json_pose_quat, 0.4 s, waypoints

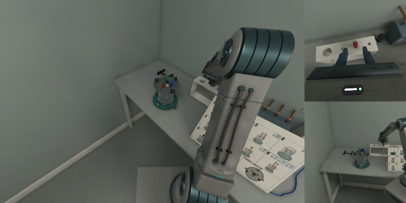R 603 -258 236, 41 -58 -70, -82 -57 0, 43. Base. Camera 2 150 734, 67 0 -74, 1 -100 0
{"arm": {"position": [0.603, -0.258, 0.236], "rotation": [0.177, 0.818, -0.428, 0.342], "gripper": 0.043}, "base": [0.000, 0.000, 0.000]}

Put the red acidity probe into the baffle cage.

{"arm": {"position": [0.632, -0.298, 0.186]}}
